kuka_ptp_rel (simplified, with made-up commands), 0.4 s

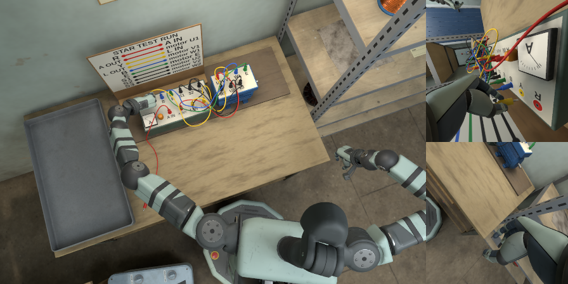R joints 117 65 53 127 58 6 -63, 383 -256 972, -28 -17 -94, 81 49 -33, 17, tips 13 18 104, 13 60 105, 5 36 63, -8 34 56. L joints 88 66 49 47 -13 -52 -148, 575 533 964, 70 12 -70, -17 98 0, 2, tips 10 -27 105, 13 -47 106, 5 -38 53, -8 -36 47. Torso joints 815. Base. Camera 96 211 2268, 24 3 -97, 11 -99 0

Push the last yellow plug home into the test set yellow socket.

R: GRIP(17.5)
L: PTP_REL {A1 0.49, A2 -0.01, A3 -0.35, A4 0.40, A5 0.18, A6 0.28, A7 0.00}
L: GRIP(0.1)
